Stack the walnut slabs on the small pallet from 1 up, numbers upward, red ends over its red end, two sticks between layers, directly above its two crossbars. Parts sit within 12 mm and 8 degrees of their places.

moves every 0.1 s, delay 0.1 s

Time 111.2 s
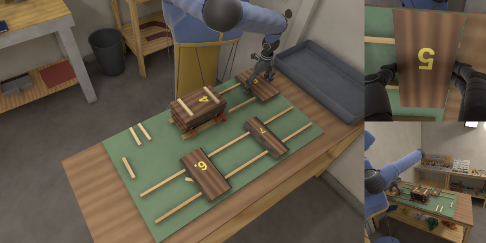C553 R603748500501600500584499554125t500425678i515572679m485572679e531608439

R500489501t500528501m500479501
R497482499500502500500
R493473496500504500500
R483467490500509500500
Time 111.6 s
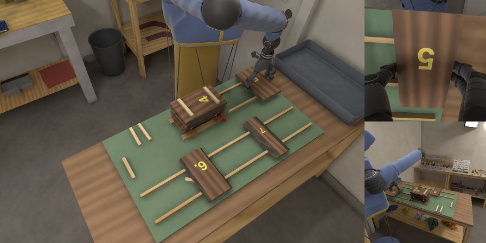C553 R603744500501600500585499553125t500424677i515572678m485572678e529606439

R471465482500516500500e454476493
R462464475500521500500e441475492
R456463471500524500500e433477493
R455464471500525500500e430478496
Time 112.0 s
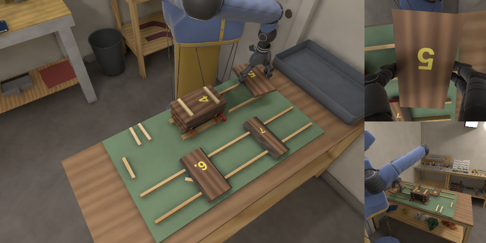C553 R591730492502600500594498534125t500424677i515572678m485572678e511596436

R455464471500525500500e429478500
R455466471500525501500e430480504
R454468469500525501500e429484507
R452474468500526501500e429490509
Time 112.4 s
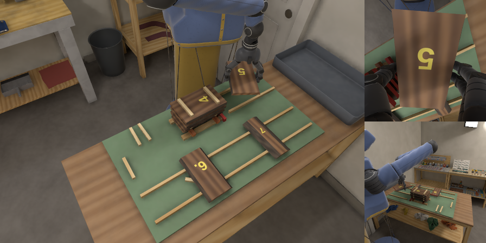C553 R572716479502600499600498498125t500424677i515572678m485572678e481587436

R450480467500528501500e429496510
R449487466500528501500e431501512
R449491465500529501500e433506513
R449495465499529501500e436509514
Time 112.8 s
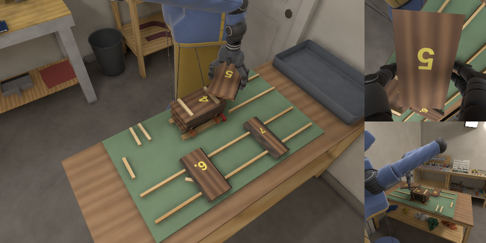C553 R550708464502600499591498458125t500424677i515572678m485572678e450584440

R448499465499529501500e439511516
R452504468499526501500e446515515
R460510474500522501500e458516512
R474513482500515501500e473515506
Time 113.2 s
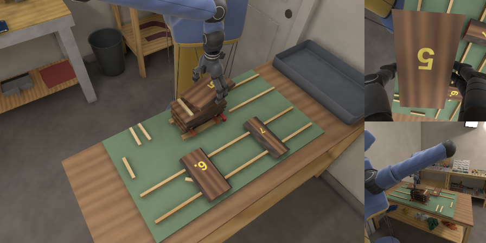C553 R528708449501600499566498425125t500424677i515572678m485572678e424589446

R488513491499508501500e487511501
R498510498
R501505501
R501501501
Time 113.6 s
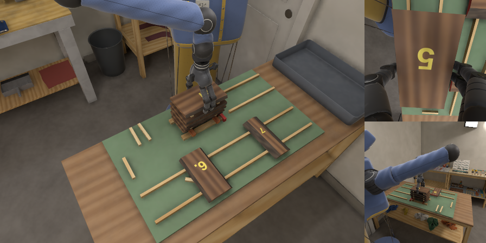C553 R520714443501600499554498416125t500424677i515572678m485572678e418594447

hold
hold
hold
hold
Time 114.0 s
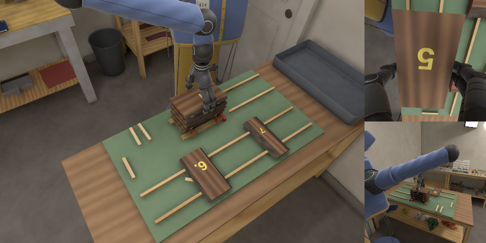C553 R520715443500600498554498416125t500424677i515572678m485572678e418594447

hold
hold
R502497502
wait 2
R501498502
